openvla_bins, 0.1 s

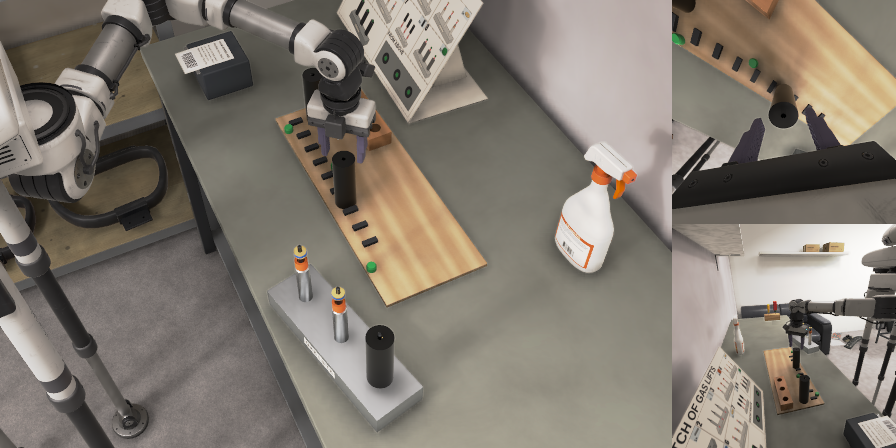R 13 -133 1466, 4 62 78, 95 22 -23, 58. Base. Camera 1209, -4 -63 -78

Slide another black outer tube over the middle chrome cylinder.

128 134 135 128 128 128 133 128 128 128
